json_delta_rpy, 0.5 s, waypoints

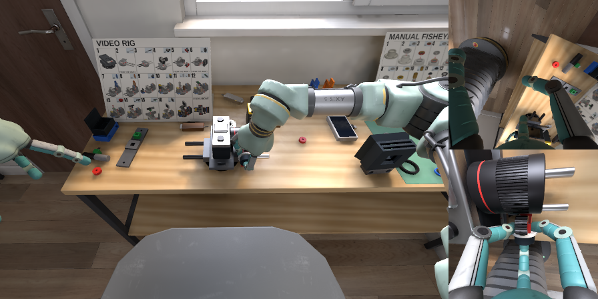R 487 -75 83, 20 14 -97, -52 -82 -23, 25, tips 0 -18 144, 17 11 145, -19 13 145. L 356 396 192, 0 1 -100, 64 77 1, 120, tips 0 6 145, 86 -49 137, -86 -49 138. Base. Head -1 49. Camera 102 -4 567, 65 -1 -76, -2 -100 0

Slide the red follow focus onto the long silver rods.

{"right": {"position": {"x": 0.1, "y": 0.1, "z": -0.4}, "rotation": {"roll": -1.2, "pitch": 0.0, "yaw": 1.0}, "grip": 0.22, "thumb": {"thumb_x": 0.0, "thumb_y": -4.2, "thumb_z": 0.4}, "index": {"index_x": 3.0, "index_y": 1.8, "index_z": 0.5}, "middle": {"middle_x": -3.0, "middle_y": 1.8, "middle_z": 0.6}}, "left": {"position": {"x": 0.2, "y": 2.4, "z": -1.2}, "rotation": {"roll": -0.1, "pitch": 0.1, "yaw": 0.0}, "thumb": {"thumb_x": 0.0, "thumb_y": -0.2, "thumb_z": -0.1}, "index": {"index_x": 0.6, "index_y": -0.1, "index_z": 0.0}, "middle": {"middle_x": 0.1, "middle_y": 0.0, "middle_z": 0.1}}, "base": {"forward": 0.1, "left": 0.3, "turn_left": 0.1}}
